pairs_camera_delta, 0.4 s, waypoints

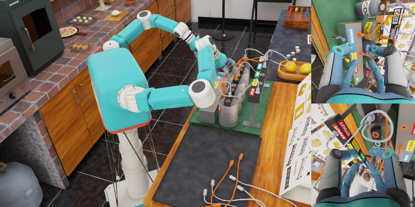R 367 -156 1572, 65 56 52, -10 -62 78, 36, tips 0 -25 123, 24 0 123, 0 25 124, -25 0 123. L 306 -290 1855, 75 64 16, 66 -75 -2, 36, tips 0 25 123, 25 0 123, 0 -25 123, -25 0 123. Base. Camera 1138, -11 -80 -59

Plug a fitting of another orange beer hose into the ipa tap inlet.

R: position x=+6 y=+100 z=-84 rotation rx=+23.8 ry=+2.1 rz=+10.4 grip=-1 thumb thumb_x=+0 thumb_y=+0 thumb_z=+0 index index_x=+0 index_y=+0 index_z=+0 middle middle_x=+0 middle_y=+0 middle_z=+0 ring ring_x=+0 ring_y=+0 ring_z=+0 | L: position x=+0 y=+0 z=+0 grip=+1 thumb thumb_x=+0 thumb_y=+0 thumb_z=+0 index index_x=+0 index_y=+0 index_z=+0 middle middle_x=+0 middle_y=+0 middle_z=+0 ring ring_x=+0 ring_y=+0 ring_z=+0 | base forward=+0 left=+0 turn_left=+0.0
